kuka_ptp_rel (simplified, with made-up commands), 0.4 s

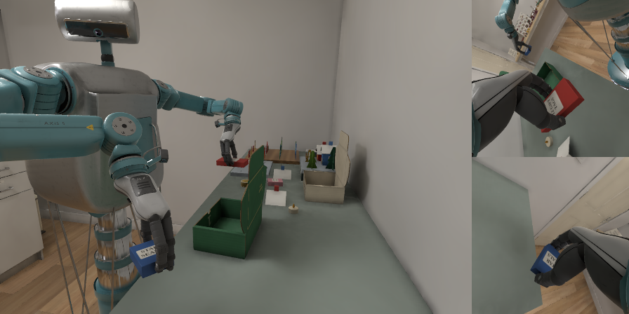R joints 66 71 -75 129 38 -88 93, 431 -342 143, 0 0 -100, 83 -55 0, 66, tips 15 11 125, 20 93 127, 4 90 125. L joints 54 73 -55 126 96 -57 -50, 381 228 175, 24 0 -97, 0 100 0, 53, tips 15 -12 124, 21 -79 126, 5 -80 126. Torso joints 369. Base. Camera 694 -694 412, -30 93 -23, 95 31 1

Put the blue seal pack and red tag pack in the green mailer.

R: PTP_REL {A1 0.05, A2 0.00, A3 0.03, A4 0.04, A5 0.05, A6 -0.06, A7 -0.01}
R: GRIP(50.5)
L: PTP_REL {A1 2.82, A2 -16.40, A3 -6.96, A4 1.56, A5 -19.24, A6 -2.55, A7 19.67}
L: GRIP(38.0)
